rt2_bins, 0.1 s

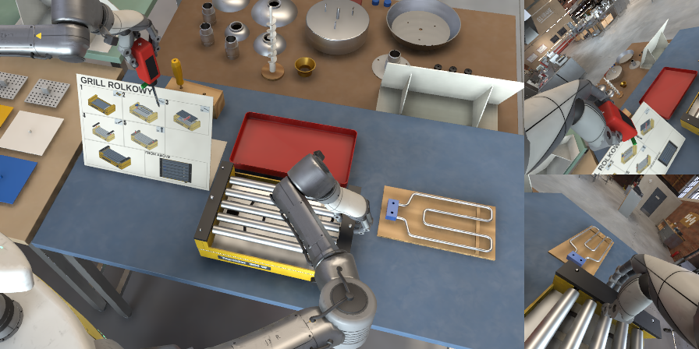R 729 -261 133, 0 0 -100, 39 -92 0, 29, tips 15 28 134, 25 73 135, 7 74 135, -11 74 131. L 644 299 467, 0 0 -100, -100 0 0, 36, tips 14 -24 134, 26 -76 135, 7 -76 136, -11 -47 60. Base. Camera 146 -482 1280, 41 36 -84, 61 -79 -4

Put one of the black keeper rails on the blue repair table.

0 128 128 130 128 128 128 220 128 128 128 128 128 128 128 128 128 128 128 128 128 128 128 128 128 128 204 128 128 128 128 128 128 128 128 128 128 128 128 128 128 128
